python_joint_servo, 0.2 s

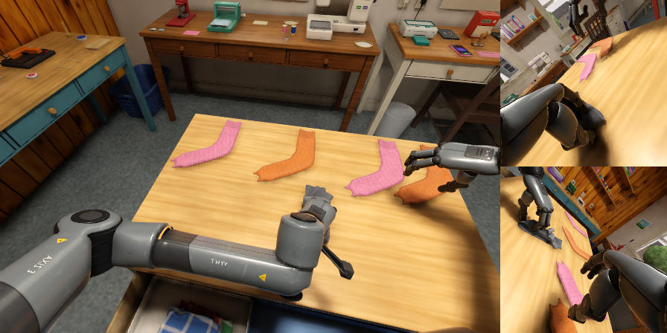R joints -6 32 43 117 77 -98 -55, 424 -477 236, 25 1 -97, 66 73 18, 66, tips 17 6 123, 27 88 125, 6 88 125, -13 41 67. L joints 54 16 -89 111 7 -72 76, 372 -210 135, 11 -10 -99, -75 64 -15, 31, tips 16 -22 123, 26 -70 124, 6 -68 124, -13 -40 67. Torso joints 592. Base. Head -7 49. Camera 127 -9 679, 66 -8 -75, -12 -99 0
right.servo_j([-0.098, 0.567, 0.744, 2.049, 1.339, -1.705, -0.954])
right.gripper.move(0.066)
right.move_thumb(0.017, 0.006, 0.123)
right.move_index(0.027, 0.088, 0.125)
right.move_middle(0.006, 0.088, 0.125)
right.move_ring(-0.013, 0.041, 0.067)
left.servo_j([0.945, 0.274, -1.558, 1.932, 0.130, -1.250, 1.321])
left.gripper.move(0.031)
left.move_thumb(0.016, -0.022, 0.123)
left.move_index(0.026, -0.070, 0.124)
left.move_middle(0.006, -0.068, 0.124)
left.move_ring(-0.013, -0.040, 0.067)
torso.move(0.592)
base.move(0.000, 0.000, 0.000)
head.move(-0.122, 0.850)

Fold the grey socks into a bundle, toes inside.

right.servo_j([-0.097, 0.568, 0.744, 2.047, 1.340, -1.705, -0.954])
right.move_middle(0.006, 0.088, 0.124)
left.servo_j([0.946, 0.267, -1.557, 1.913, 0.128, -1.240, 1.321])
left.gripper.move(0.024)
left.move_thumb(0.017, -0.025, 0.123)
left.move_index(0.026, -0.066, 0.124)
left.move_middle(0.006, -0.065, 0.124)
left.move_ring(-0.013, -0.041, 0.067)
